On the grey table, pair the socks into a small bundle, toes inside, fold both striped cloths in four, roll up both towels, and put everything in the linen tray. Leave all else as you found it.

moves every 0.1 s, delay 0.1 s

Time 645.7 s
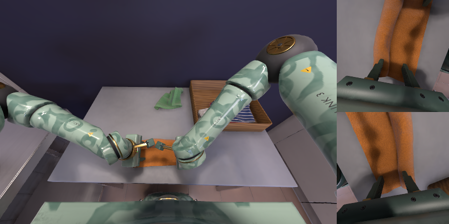C551 R514630296497596528501472596050e563531311 L475630298521594527499527404050e400548299 E500552

R500483508486500500497 L499483506487500500497
R500481511484501500500 L500481510484500500500
R500484512484500500500 L501484511483500500500
R499491514483500500500 L501490513483500500500
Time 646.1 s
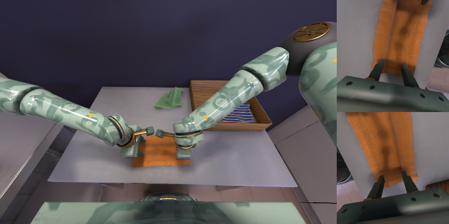C551 R514624299497599510501490600047e570526310 L475624301521597509499509400047e399539300 E500552

R499498515484500500500 L501497514484500500500
R499502516484500500500 L500502515484500500500
R500503515484500500500 L500503515484500500500
R500504512484500500500 L500504512484500500500
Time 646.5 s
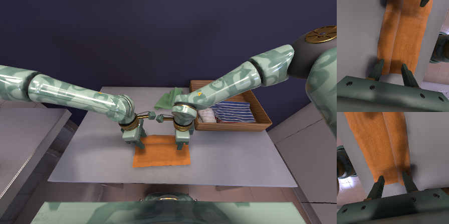C551 R514623306497599486501514599047e575527309 L475623307520597486499486401047e402534301 E500552

R500505508485500501500 L500505508485500500500
R500509504489500501500 L500509504489500500500
R500514501493500500500 L500514501493500500500
R500517500495500500500 L500517499495500500500
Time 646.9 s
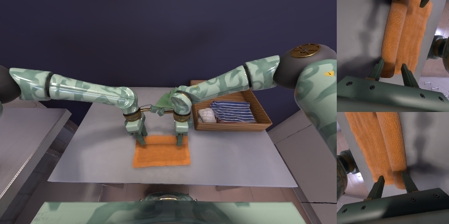C551 R514626309496594467501533594047e575535310 L475626310520592468499467406047e406539303 E500552

R500516499496500500493 L500516499496500500494
R500510499497500500500 L500510499497500500500
R501505498498500500495 L500504498497500500494
R501505496497500500500 L500505497
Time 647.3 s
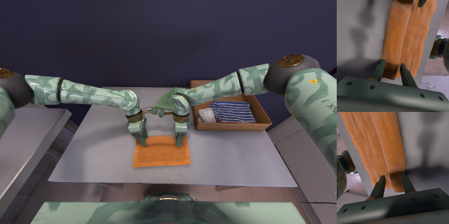C551 R514631310496592462501538593035e574540311 L475631311520590463499462408035e408544304 E500552

R501505495497500499495 L500504496498500500495
R501505494497500499500 L500504494497500500500
R501504494497500500495 L499503494497500501495
R501505493497499500500 L499504494497500501500
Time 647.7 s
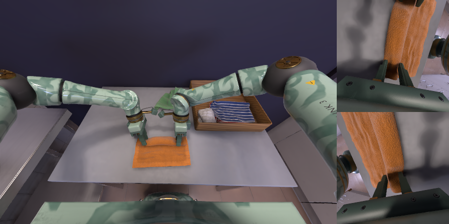C551 R514631309496591459501541591025e573541311 L475631310521589460499459409025e408545304 E500552

R501504494497499500495 L500503494497500500495
R500504494497500499500 L500503494497500500500
R500504495497500499500 L499503496
R501504496 L499503497498500500500e503499501
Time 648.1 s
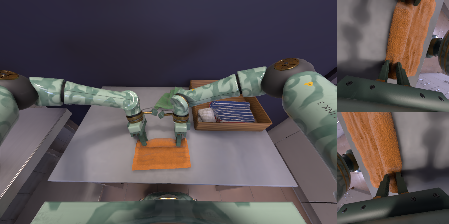C551 R514631307496590456501544590020e573542310 L475631308521588456499456410020e408546304 E500552

Le502499501
R501504497
L499503498500500501500
hold
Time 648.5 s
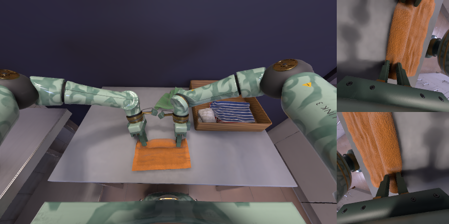C551 R514631307496589455501545589020e573543311 L475631308521587455499455411020e409545305 E500552

hold
R501499498501500500503 L499498498501500500503
R501494499503500500504 L499493499503500500505
R501490501504500500500 L500489501504500500500
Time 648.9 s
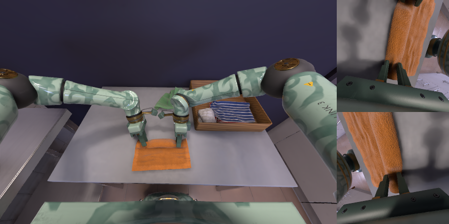C551 R514630307496590456501544590023e573542310 L475630308521588456499456410025e409545305 E500552

R500487502504500500514 L500486503504500500513
R500487504504500500500 L500487504504500500500
R500489507504500499514 L500489507504500500515
R500491508504500499500 L500491508504500500500
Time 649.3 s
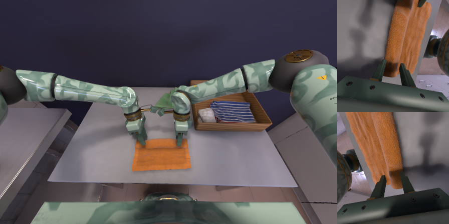C551 R514625308496592461501539592050e575538310 L475625309521590462499461408051e407540304 E500552

R500493508505500500500 L500493508504500500500
R500496504 L500496504503500500500
L500498501
hold
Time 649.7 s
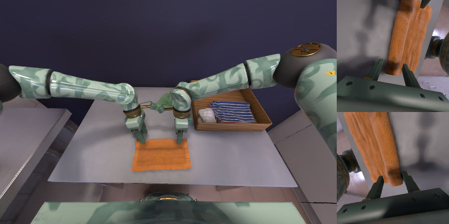C551 R514623311496594466501534594052e575534310 L475623312521592466499466406053e406538304 E500552

hold
R500508502499500500500 L500508497499500501500
R500515504498500500500 L500515494
R501516503 L500517495499500500500
R500513501 L500513498
